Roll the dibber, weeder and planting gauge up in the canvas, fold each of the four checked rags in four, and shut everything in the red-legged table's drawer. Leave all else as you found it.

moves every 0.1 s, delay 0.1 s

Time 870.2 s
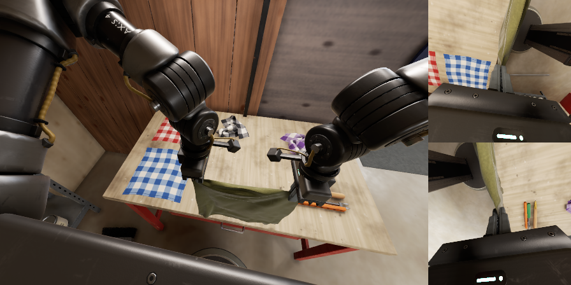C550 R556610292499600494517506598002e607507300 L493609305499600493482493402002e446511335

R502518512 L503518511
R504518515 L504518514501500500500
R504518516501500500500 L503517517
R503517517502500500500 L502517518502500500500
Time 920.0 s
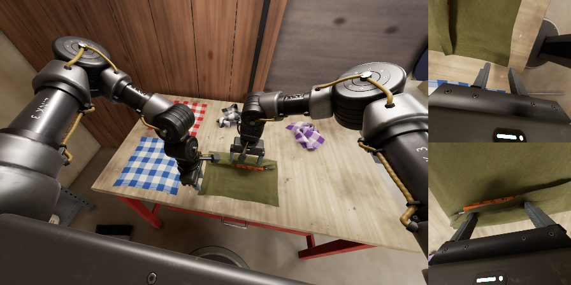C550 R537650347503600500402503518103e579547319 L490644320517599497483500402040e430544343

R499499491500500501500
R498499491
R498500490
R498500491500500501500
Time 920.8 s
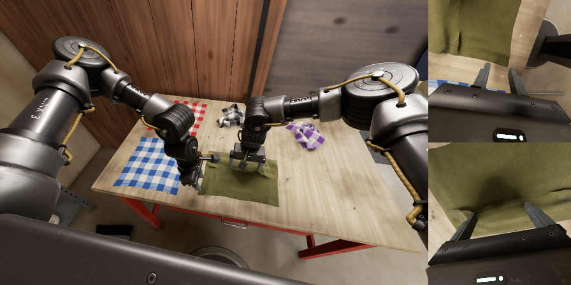C550 R536650340501600500402501518103e582547319 L490644320517599497483500402040e430544343

R498500491500500501500
R498501491
R499501493
R499500495
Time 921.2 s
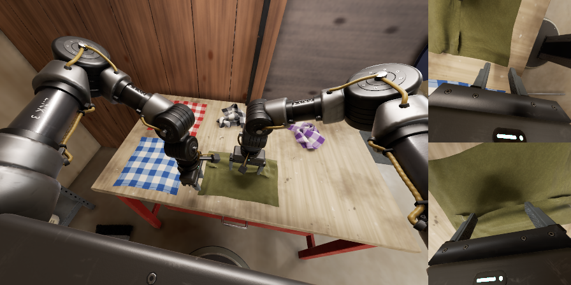C550 R535650336500600500402500518103e583548319 L490644320517599497483500402040e430544343

hold
R500500498
R500500499
hold
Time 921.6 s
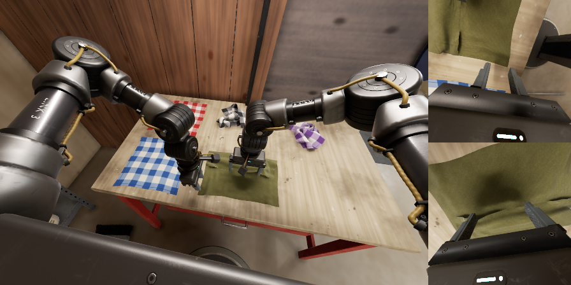C550 R535650335500600500402500518103e584548319 L490644320517599497483500402040e430544343

hold
R501499499500501500500
R503499497500504500495
R505499495500508500500 L501500500
R507499492500511500489 L502500500500500501500
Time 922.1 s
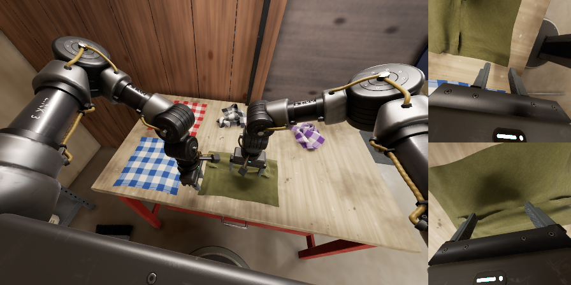C550 R536650334500600500403500524101e585548318 L490644320517599497483500402040e430544343

R509498490500514500500 L502501500
R511497489500517500494 L502501500500500501500
R511497489500518500500 L502501499500500501500
R511497489500518500494e514497497 L502500499501500501500
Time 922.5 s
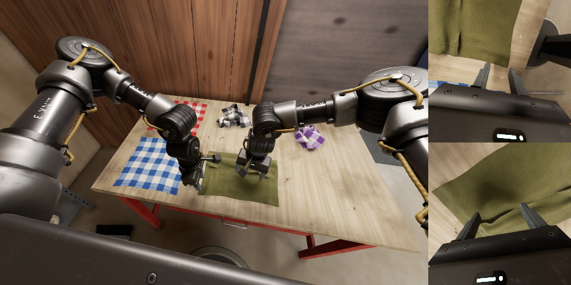C550 R540649330500600500411500545086e591548317 L491644320515599497483499402040e432544343

R511497488500518500500 L502500500501500502500
R511497488500518500494 L502501500
R511498488500517500500 L502501500500500501500
R511497489500517500494 L502501500500500501500
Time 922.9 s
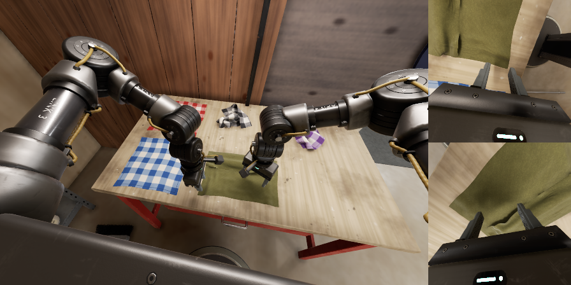C550 R545648325500600500425500566074e596548316 L492645320513599497483500402040e435544343

R511497489500518500500
R511497488500518500494 L502501499500500501500
R511498488500518500500 L502501499500500502500
R511499489500518500495 L503501499
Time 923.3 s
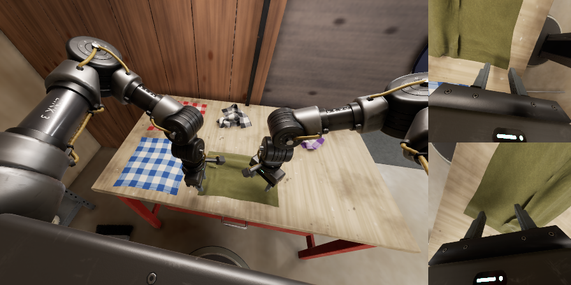C550 R549647321500600501445500583062e602549314 L493645319511599497483499402040e437544343

R510501490500518500500 L503502500501500502500
R509502489500518500496 L503505500501500502500
R507504490500518500500 L503507499501500503500
R506507490500518500496e506505498 L504508499500500503500
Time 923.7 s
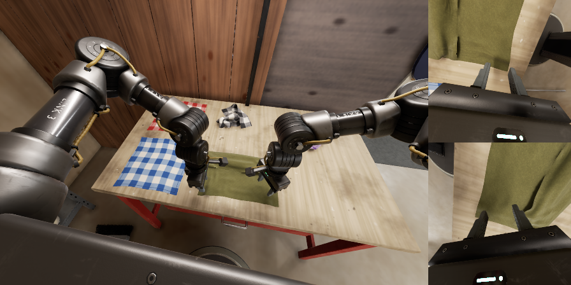C550 R553648317500600501468499595053e606551312 L494647319508600499483500402040e442545344

R506508491499518500500 L505508499500500503500
R506508491499517500496 L504509499501500503500
R505508491500517500500 L504509499501500503500
R505509491500517500495 L504509499501500503500
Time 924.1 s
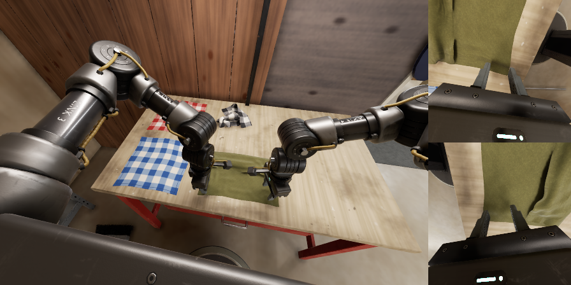C550 R555651313500600500493500600045e609553311 L496650319504600499483500402040e448547343

R505509492500516500500 L504509500500500503500
R504509493500515500500 L504509500500500502500e512504499
R503508495500512500500 L503508499500500502500
R502508496500508500500 L502508499
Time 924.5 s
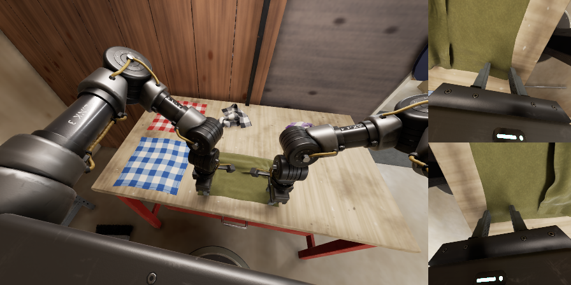C550 R557655310500600500514500599040e610558310 L497654319501600499483499402040e453550343

R502508497500504500500 L501508499
R501506499 L500506500
R500504500 L500504500
R500503500500500500497 L500503500
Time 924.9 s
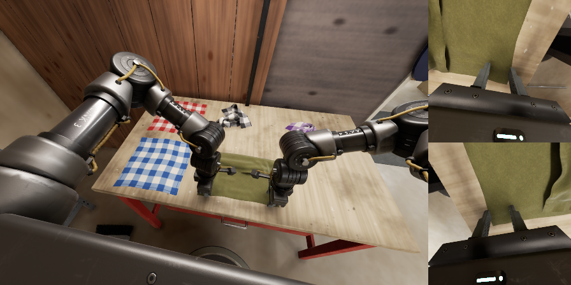C550 R557657309500600500518500598040e611560310 L497657319500600499483499402039e454552343

R500503500500500500496
R500503500500500500490
R500503500500500500505
R500503500501500500509
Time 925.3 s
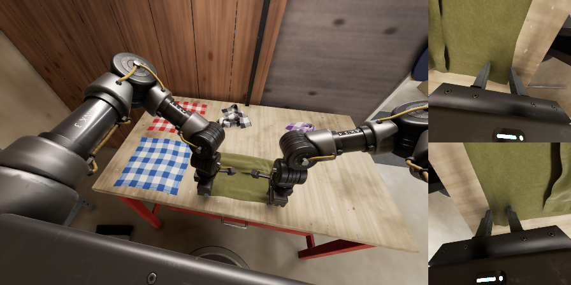C550 R557657309500600500518500598031e611560310 L498657319500600500483500402039e454552343

hold
hold
hold
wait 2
R500503500500500500495 L500501501500500500495
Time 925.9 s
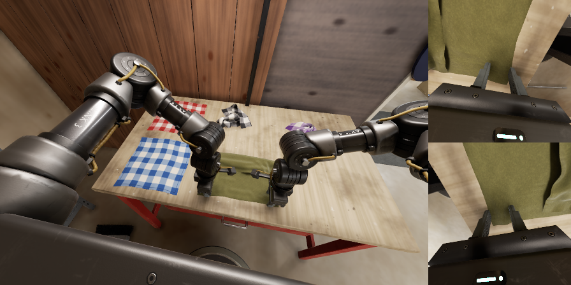C550 R557657310500600501518499598039e611560310 L498657319500600500483500402039e454552343

R500503501
R501503503500500500496 L500502503500500500490
R501503504 L501502504
R501503504500500500495 L501501504500500500496
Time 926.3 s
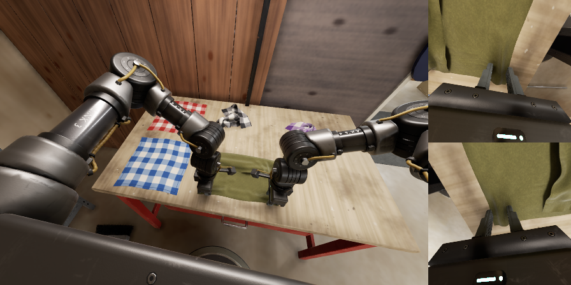C550 R557657310500600500518500598031e611560310 L498657320500600500483500402030e454552343

R501503504 L501502504
R502503504501499500495 L501502504500500500495
R502503504 L500501504
R501503504500500499495 L500501504500500500496
